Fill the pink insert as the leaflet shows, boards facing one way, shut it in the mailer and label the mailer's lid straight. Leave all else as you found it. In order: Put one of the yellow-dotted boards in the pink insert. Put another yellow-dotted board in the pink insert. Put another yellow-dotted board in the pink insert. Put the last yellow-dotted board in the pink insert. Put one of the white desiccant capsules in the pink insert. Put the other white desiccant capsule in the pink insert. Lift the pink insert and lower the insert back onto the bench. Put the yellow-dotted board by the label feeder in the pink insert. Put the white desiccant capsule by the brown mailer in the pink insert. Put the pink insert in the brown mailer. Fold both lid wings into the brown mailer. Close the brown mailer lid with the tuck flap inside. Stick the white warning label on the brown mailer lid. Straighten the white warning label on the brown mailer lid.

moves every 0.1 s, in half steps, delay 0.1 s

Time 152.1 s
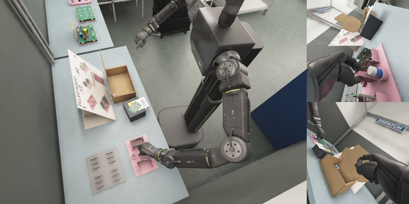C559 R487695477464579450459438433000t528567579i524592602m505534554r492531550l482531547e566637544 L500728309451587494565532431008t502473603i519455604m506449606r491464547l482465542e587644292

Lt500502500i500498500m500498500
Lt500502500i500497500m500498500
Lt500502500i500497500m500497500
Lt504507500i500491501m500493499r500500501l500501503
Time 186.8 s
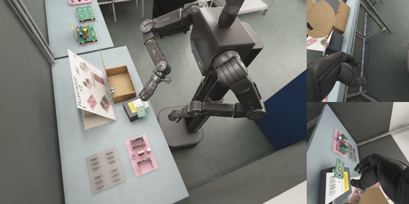C559 R501701381452587491476477406024t512521604i518557605m503558605r489558602l477560592e504659478 L551742364495596473591493459027t512481605i519441605m506440605r492467555l482467550e644676354

hold
hold
B500500501
B499504506
B497511517
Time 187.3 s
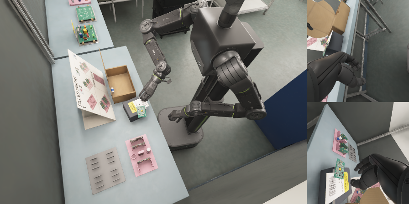C559 R501702380452587491476477406024t512521604i518557605m503558605r489558602l477560592e503659478 L551742364495596473591493459027t512481605i519441605m506440605r492467555l482467550e644676354

B495519530
R507498493500500500500 B493527543
B492534554
B490540563
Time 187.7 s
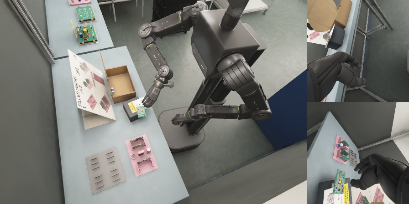C559 R507701367454588487483476404024t512521604i518557605m503558605r489558602l477560592e502659463 L559742355497596472594493466027t512481605i519441605m506440605r492467555l482467550e652675351

B488544570
B486547575
B485549579
B485550581
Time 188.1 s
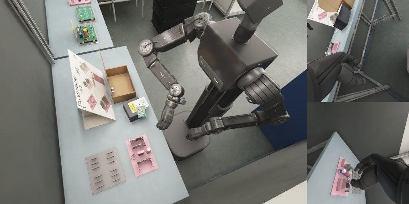C559 R529702334457588478502477403024t512521604i518557605m503558605r489558602l477560592e504659428 L581742332502596472599493485027t512481605i519441605m506440605r492467555l482467550e674675347

B486550580
B486548576
B487544570
B489539563
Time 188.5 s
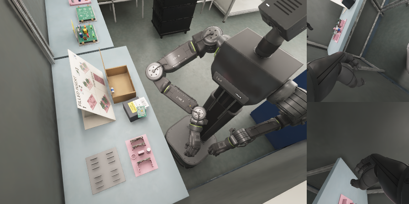C559 R562701301463588469525477406024t512521604i518557605m503558605r489558602l477560592e516659388 L613742311508596474599493508027t512481605i519441605m506440605r492467555l482467550e699675348

B491533554
B493527543
B495520531
B498512518
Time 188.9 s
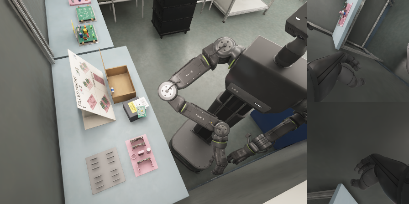C559 R590701283469588463540477412024t512521604i518557605m503558605r489558602l477560592e531659359 L640742302513596475597494525027t512481605i519441605m506440605r492467555l482467550e718676353

hold
hold
hold
hold
